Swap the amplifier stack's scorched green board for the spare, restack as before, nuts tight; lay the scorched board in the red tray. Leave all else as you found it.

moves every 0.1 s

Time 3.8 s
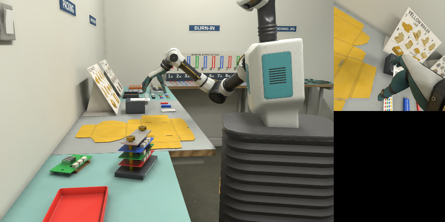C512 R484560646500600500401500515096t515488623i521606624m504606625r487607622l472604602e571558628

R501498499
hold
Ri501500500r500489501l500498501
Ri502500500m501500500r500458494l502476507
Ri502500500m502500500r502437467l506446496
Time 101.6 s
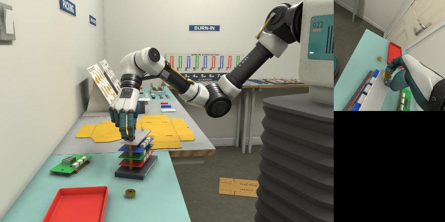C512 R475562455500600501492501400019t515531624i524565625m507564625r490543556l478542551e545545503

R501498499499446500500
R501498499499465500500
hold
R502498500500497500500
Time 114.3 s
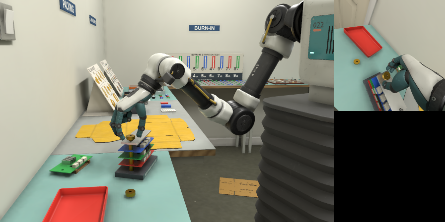C512 R475562454499600499404499471036t515521625i523572626m507572625r490541564l478540557e561557482

R502500499501556499500l501500501
R502499498501557499500r500499501l501500501
R501499497501557499500r500499501
R501499497501557499500
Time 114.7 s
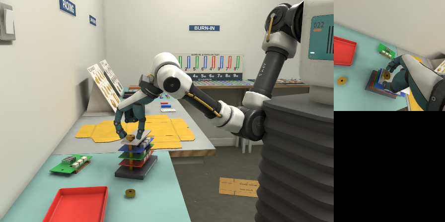C512 R475562454500600499410500543036t515521625i523572626m507572625r490541565l479540559e564555461

R501499498501558499500r500500501l500499501
R501499498501557499500
R501498499501541500500
R501497499501520500500
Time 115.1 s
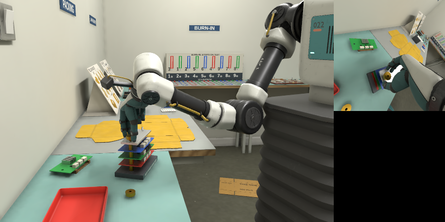C512 R475562454500600500460500592036t515521625i523572626m507572625r490540566l479539560e555547453

R502498500
R502498500500500500500
hold
Rt500511500i500489500m500490500
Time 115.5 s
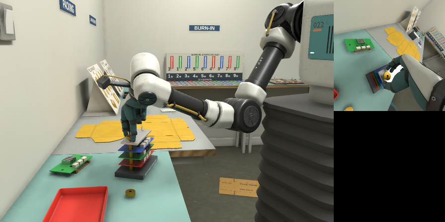C512 R475562454500600500463500593036t515521625i523572626m507572625r490540566l479539560e554546452

Rt500505499i500497499m500498499
Rt500504500i500496500m500498500
Ri500495500m500495500
Rt500500499i500495500m500496500
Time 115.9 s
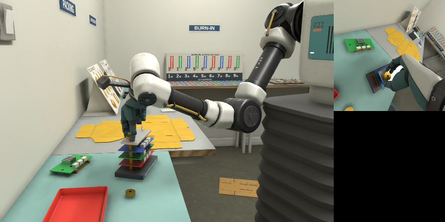C512 R475562454500600500463500593024t515527625i524565626m507566625r490540566l479539560e554546452

Rt500500499i500495500m500495500
R501498499t500507498i500497499m500499499
Rt501513497i499495498m499497498r500500497l501501498
Rt502517496i499493497m499495497
Rr500500497l501500497
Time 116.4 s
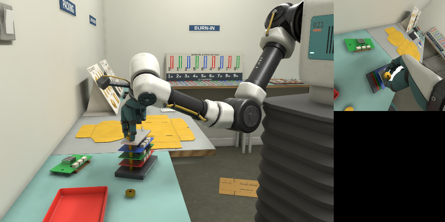C512 R475562454500600500463500593019t515529624i524563625m506563625r490541564l479539558e554546452

R501498500500492500500r500500497l501500497
R501498500500473500500i498492498m500494498r500500497
R501498500500454500500r500500497l500500498
R502498500500444500500t501514496r500500497l500500498
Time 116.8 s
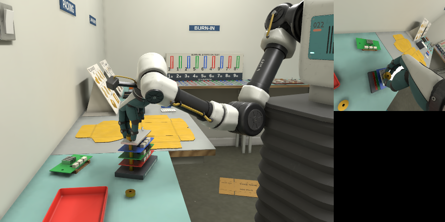C512 R475562454500600500437500578018t516529624i524562625m506563625r490540561l479539555e559550455

R502498501500441500500
R501498501500441501500m500495498r500501497l500501498
R501498501500442501500
R501498501500443500500
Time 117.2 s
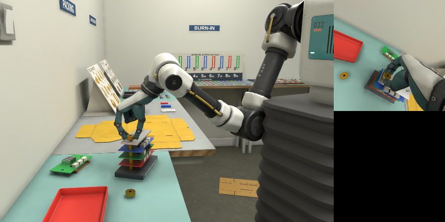C512 R475562454500600500401500511018t517529624i524563626m506563625r490541557l479540552e564557468

R501498500500444500500t498514496r499501499l500501499
R501498501500445500500
R501498501500446500500
R501498501500445499500r500501499l500501499
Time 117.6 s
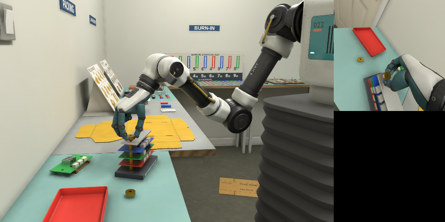C512 R475562454499600501418500442018t516530624i524563626m506563625r490542557l478541551e558555492

R501498501500443499500
R501498501500443499500
R501498501500442499500
R500498501500441499500
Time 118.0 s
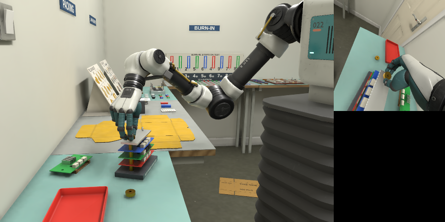C512 R475562454499600501481501402018t515530624i524563626m506564625r490542556l478542551e545546503

R500498501499445499500
R501497501499463499500
R501497501500483499500
hold
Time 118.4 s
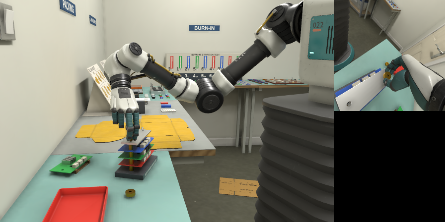C512 R475562454499600500532500405018t515530624i524563626m506564625r490542556l478542551e536539495

Rt498512497i499491497r500501500
hold
Rt500506499i499495499m500497499
R500498500501503499500t501500500i499500500m500499500r500499500
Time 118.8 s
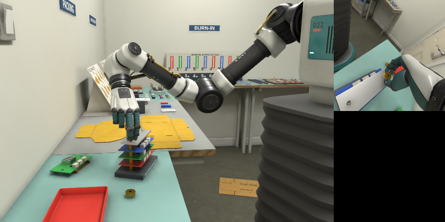C512 R475562454499600500533500406018t514530624i524563626m506564625r490543556l478542551e536539495

R500498500501515499500t501498500i499503500m500502500
R501499500501535500500t501496500i500504500m500504500
R502499501500551500500t500493500i500508500m500508500r500499502l500499501
R503499501500557500500i500507499m500505500r500497503l501497503
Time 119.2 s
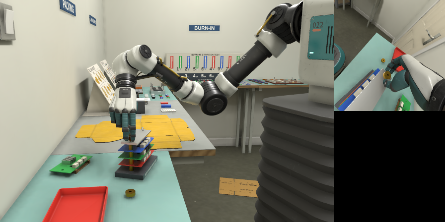C512 R475562455500600501495501400028t515526624i524569626m506569625r490542556l478542551e542544502

R502498499500557500500i500504499r500499506l500499504
R502498498500557501500l500499503
R501498497500557501500i500499500m501501500r500500503l501499505
R501499498500557501500r500500502
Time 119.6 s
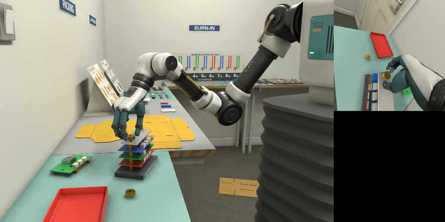C512 R475562455500600500428500431035t515522624i524573625m506572625r490540562l478539556e555553497

R501499499500556500500r500500502l501500504
R502500499501555499500r500500502l500500502
R502500499501556499500r500500502
R502500498501557499500r500500502
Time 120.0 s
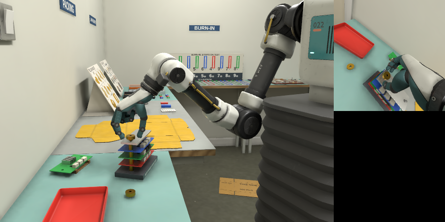C512 R475562455500600499400500498035t515522624i524572625m507572625r490540565l479539559e563557473

R501499498501557499500
R501499498501558499500
R501499498501558499500
R501499498501558499500
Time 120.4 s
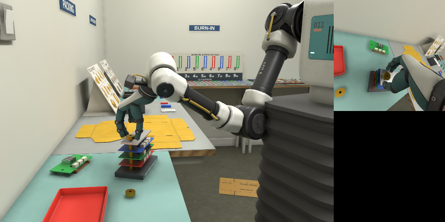C512 R475562454500600499426500568035t515522624i524572625m507572625r490540566l479539560e561552457

R501498498501549499500
R501498499501529500500
R502498500501511500500
R502498500
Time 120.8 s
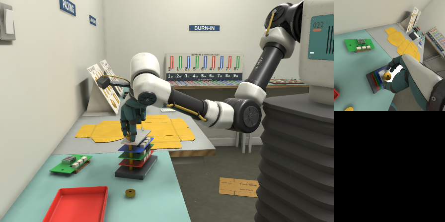C512 R475562454500600500464499593035t515522624i524572625m507572625r490540566l479539560e554546453

hold
Rt500504500i500497500m500496500
Rt500509500i500491500m500491500
Rt500505499i500498500m500498499r500500499l500500499
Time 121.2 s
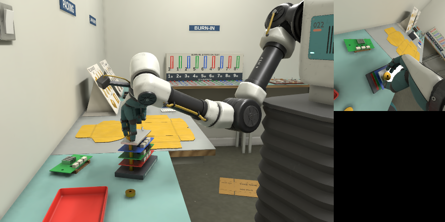C512 R475562454500600501463499593028t515526625i524568625m507568625r490540566l479539560e554546452

Rt500502500i500498500m500498500r499500500l501500500
Rt500499500i500495500m500495500r500500501
Rt500499500i500496500m500496500r500500501
Ri500495500m500495500
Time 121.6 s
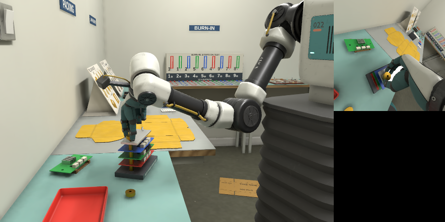C512 R475562454500600501463499593023t515526624i524563625m507564625r490540566l479539560e554546452

Rt501506499i499499499m499499499r500500499
Rt501511498i499497499m499497499r500500497l500500498
Rt501515496i499495498m499495497l500500497
R502498500500499500500m500494497r500500497
R501498500500483500500i499493498m500493497r500500497l501500497
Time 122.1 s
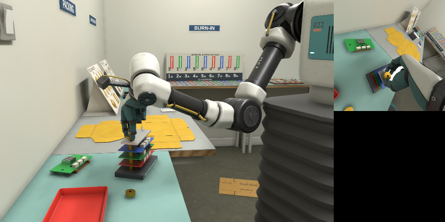C512 R475562454500600501463499593019t515529624i524563625m506563625r490540563l479539557e554546452

R501498500499462500500m500493498r500500497
R502498500500447500500r500500497l501501498
R502498500500442500500t500513497r500500497l500500498
R502498500500442500500
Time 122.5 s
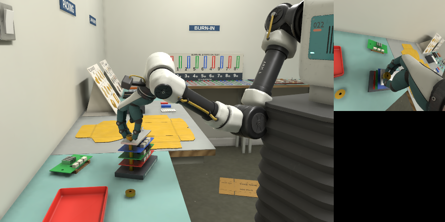C512 R475562454500600500417500556019t516529624i524562625m506563625r490540560l479539554e562553458

R501498500500442500500m500494498r500501497l500500498
R502498501500442501500
R502498501500443501500
R502498501500444500500t498513496r499501499l500501499
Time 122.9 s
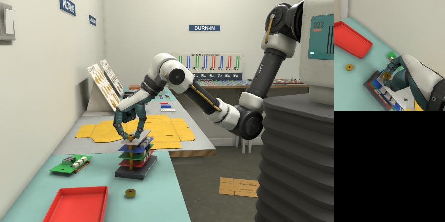C512 R475562454499600501401500483018t516529624i524563625m506563625r490541557l479539552e563557477

R501498501500446499500
R501498501500445499500
R501498501499444499500t497512496r500502499l500501499
R501498501499442499500
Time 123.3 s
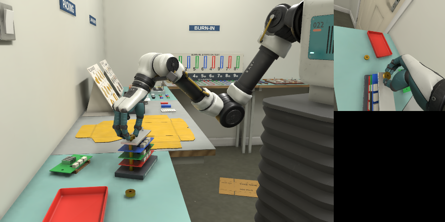C512 R475562454499600501438500422018t516530624i524563625m506563625r490542556l478541551e553552499

R501497501499442499500
R501496501500442499500
R500496501500441499500
R500495501500453499500
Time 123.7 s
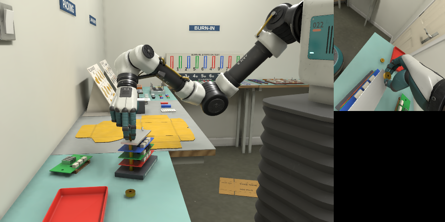C512 R475561454499600501510501401018t513530624i524563625m506564626r490543556l478541551e540542499

R501496501500474499500t501511497m500491496l500501500
hold
R501497501500499500500
hold
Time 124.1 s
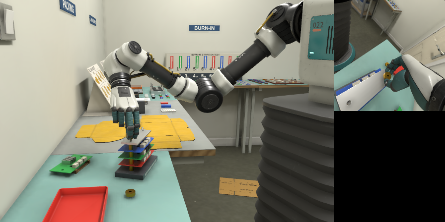C512 R475561454500600500533500406018t513530624i524563625m506564625r490543556l478542551e536539495

hold
R501491501
R502484499501501499500t502510498m500493497
R508482488501504499500
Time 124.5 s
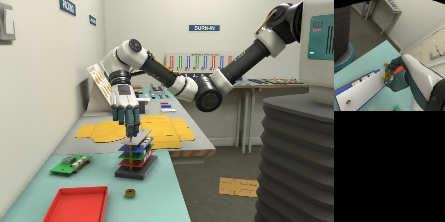C512 R475559454499600500533500406018t513529624i524562625m506563625r490543556l478542551e535538495

R515486475501507499500i499495499
R523493460500510500500m500494498
R528497452500512500500
R530504448500513500500
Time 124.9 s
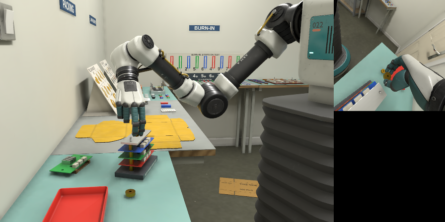C512 R482556442500600500522500402019t514529624i524562625m506563625r490543556l478542551e540544487

R529510450500514500500
R526523456500514500500
R522535464500514500500
R516547474500514500500
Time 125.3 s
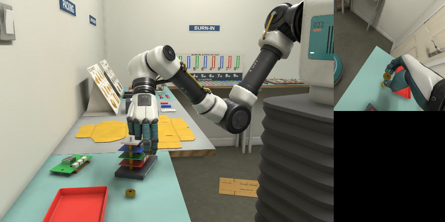C512 R492564424500600500503500400019t514529624i524562625m506563625r490543556l478542551e554552469

R510552484500513500500
R505548492500511501500
R503541497500509501500
R502531499
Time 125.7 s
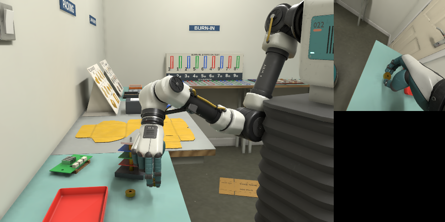C512 R495583420500600500488500401019t514529624i524562625m506563625r490543556l478542551e567557466

R502522499
R501513499
R501509499
hold
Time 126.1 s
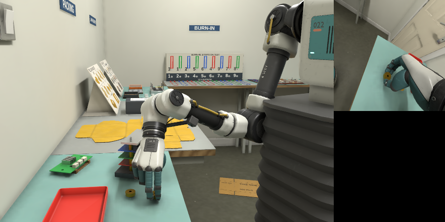C512 R495590420500600500486500401019t514529624i524562625m506563625r490543556l478542551e569558467

hold
hold
Rt501505499i499497499m500497499
Rt500501500i500499500m500499500
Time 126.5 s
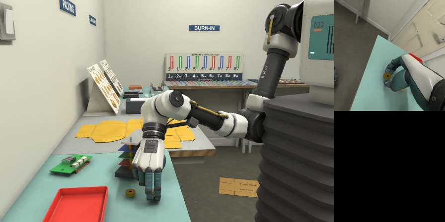C512 R495590420500600500486500401019t514528624i524562625m506563625r490543556l478542551e569558467

Rt500498500i500502500m500502500
Rt500496500i500505500m500504500
Rt500490500i500513500m500511500r500499502l500499501
Rt501479500i500523500m500522500r500497504l501497503
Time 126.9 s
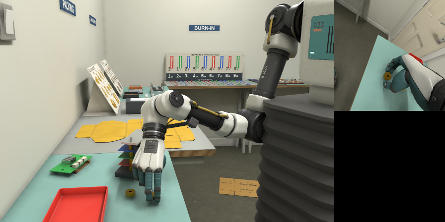C512 R495591420500600500486500401036t514521625i524572626m506572625r490542557l478541551e569558467

Rt501482500r500499505l500499504
Rr500499503l500500505
Rt500497500r500500502l501499505
Rr500500502l501500503
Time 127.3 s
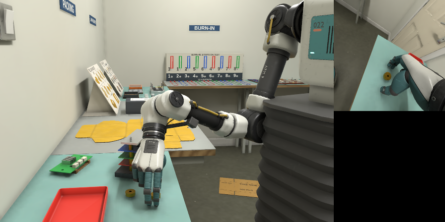C512 R495591420500600500486500401066t515506625i524587625m506587625r490541561l478540557e569558467

Rr500500502
R501498500r500500502l500500502
R501493500r500500502l500499501
R501485500r500500502
R501475499r500500502l501500501
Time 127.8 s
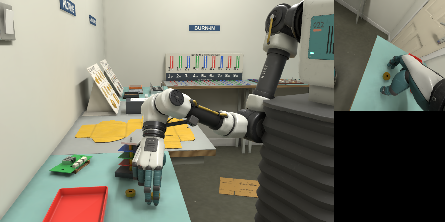C512 R495589420500600500486500401066t515506625i524587625m506587625r490541564l478539559e569558467

R501466500
R500457503r500499501
R498449507
R495447516
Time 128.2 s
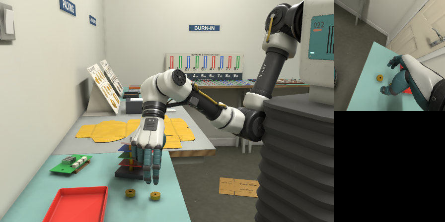C512 R494574421500600500486500401066t515506625i524587625m506587625r490540566l479539560e564556466

R492450526
R489460534500501499500
R488471538500504499500
R490482534500508500500
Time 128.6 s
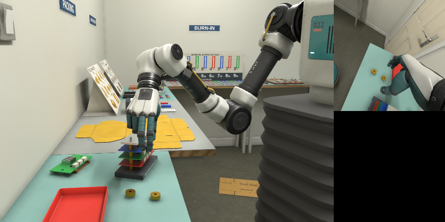C512 R490558433500600500484500401066t515506625i524587625m506588625r490540566l479539560e553553479

R494491524500514500500
R496495515500518500500
R496497512500520500500
R496498513500520501500
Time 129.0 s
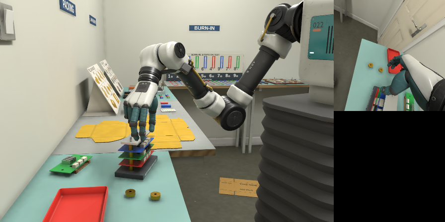C512 R487556441500600500464500407066t515506625i524587625m506588625r490540566l479539560e553553488

R496498514500520501500
R497498514500520501500
R497498514500520500500
R497499513501520500500
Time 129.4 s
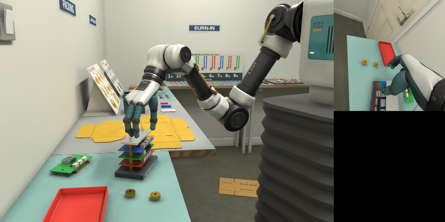C512 R485556447499600499440499420066t515506625i524587625m506588625r490540566l479539560e557555491

R496499513501520500500
R496498513500520501500
R496498514500520501500
R496498514500520501500
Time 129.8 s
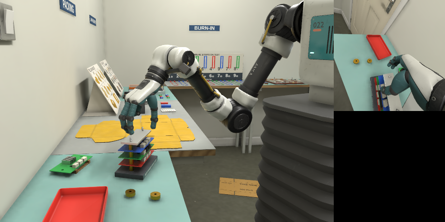C512 R483555452499600500421499439066t515506625i524587625m506588625r490540566l479539560e560556491

R497499513500520500500
R497499513500521500500
R497499513501520500500
R496499513501520500500
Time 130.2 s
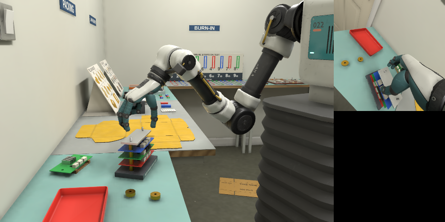C512 R482556458499600500407499462066t515506625i524587625m506588625r490540566l479539560e562557489

R496498513501520500500
R496498513500520501500
R496498513500520501500
R497500513500520501500
